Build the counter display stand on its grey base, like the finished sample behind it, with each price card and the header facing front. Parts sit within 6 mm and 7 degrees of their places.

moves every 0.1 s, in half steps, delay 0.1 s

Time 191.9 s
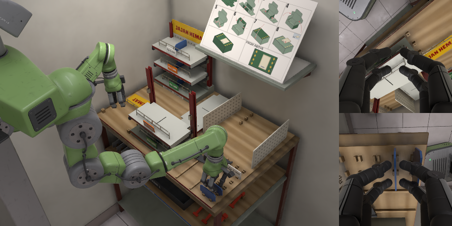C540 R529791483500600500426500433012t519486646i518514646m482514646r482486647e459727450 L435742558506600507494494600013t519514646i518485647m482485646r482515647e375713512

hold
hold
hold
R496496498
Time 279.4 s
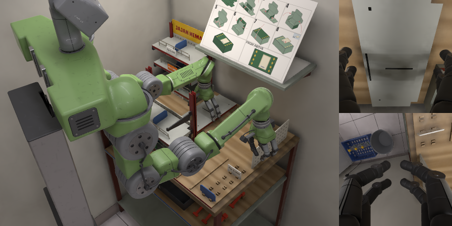C540 R580758484513599498452509588015t518485646i518516647m482516647r482484646e508712448 L527792596498600502433497574126t518581642i518420643m482420643r482580643e467717548

R606532437493512497500
R607532440493512495500
R608532443496510494500
R609530445499510493500
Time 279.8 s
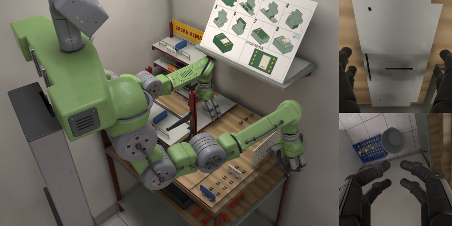C540 R605766470514599491461514591015t518485646i518516647m482516647r482484646e524708447 L527792596498600502433497574126t518581642i518420643m482420643r482580643e467717548

R601526449499510493500
R584520459499510491500
R554514473501508492500
R524504488
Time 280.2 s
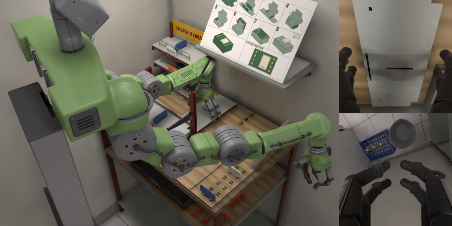C540 R622771461516598489467516593015t518485646i518516647m482516647r482484646e538699446 L527792596498600502433497574126t518581642i518420643m482420643r482580643e467717548

R503498497
hold
hold
hold
